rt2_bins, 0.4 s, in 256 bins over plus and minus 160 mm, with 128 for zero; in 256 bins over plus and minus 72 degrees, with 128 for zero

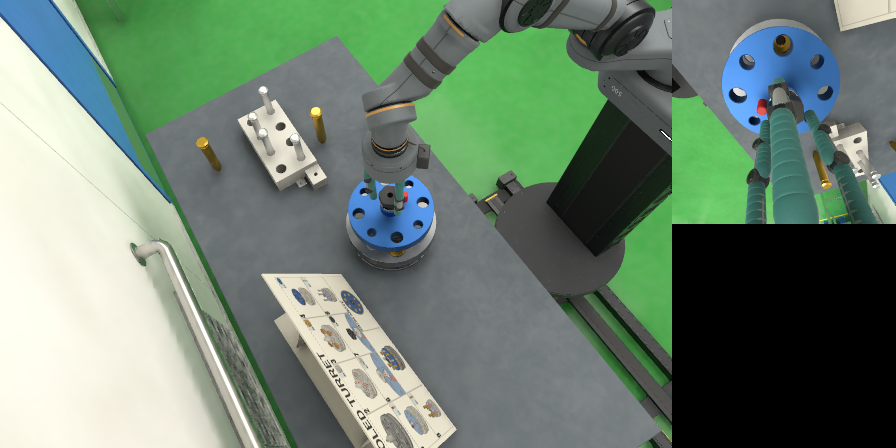R 620 -119 197, 0 0 -100, 93 36 0, 58. Base. Camera 879 301 1122, -13 -42 -90, -86 50 -11

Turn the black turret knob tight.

0 128 128 128 128 128 130 178 128 128 128
